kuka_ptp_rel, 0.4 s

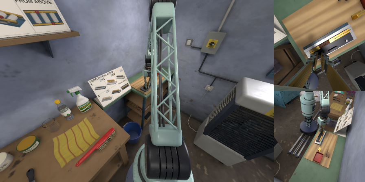R joints 50 44 102 0 33 167, 530 -599 915, 0 0 -100, -61 -79 0, 14. Torso joints 162. Base. Camera 36 147 1600, 50 -57 -65, -75 -66 0

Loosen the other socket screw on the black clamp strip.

PTP_REL {A1 0.01, A2 0.01, A3 -0.02, A4 0.02, A5 0.02, A6 -0.17}
GRIP(0.0)
